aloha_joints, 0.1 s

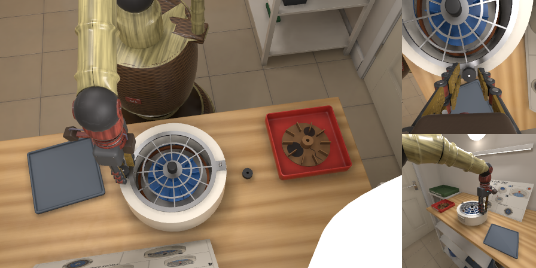R joints -17 12 19 76 0 72 -83, 615 179 114, 0 0 -100, 98 18 0, 36. Torso joints 26. Camera 942 459 1025, -45 -12 -88, -25 97 0
[-0.297, 0.216, 0.337, 1.332, -0.002, 1.253, -1.452, 0.27, 0.026]

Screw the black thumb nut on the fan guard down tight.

[-0.295, 0.209, 0.340, 1.339, 0.002, 1.243, -1.961, 0.27, 0.026]
